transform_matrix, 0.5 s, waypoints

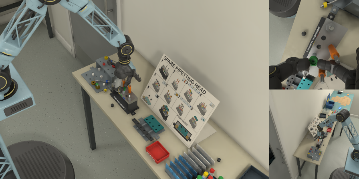R 622 -227 123, -8 -6 -100, 92 39 -9, 14, tips 0 -21 158, 30 106 172, 0 16 160, -30 109 170. Base. Camera -86 -1351 1509, 39 57 -72, 82 -57 0
matrix: -0.395 0.916 -0.075 0.622 0.919 0.391 -0.059 -0.227 -0.024 -0.092 -0.995 0.123; gripper: 0.014; thumb: 0.000 -0.021 0.158; index: 0.030 0.106 0.172; middle: 0.000 0.016 0.160; ring: -0.030 0.109 0.170
base: 0.000 0.000 0.000

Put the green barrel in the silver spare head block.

matrix: -0.396 0.915 -0.073 0.623 0.918 0.392 -0.060 -0.227 -0.027 -0.091 -0.996 0.095; gripper: 0.000; thumb: 0.000 -0.005 0.148; middle: 0.000 -0.008 0.144
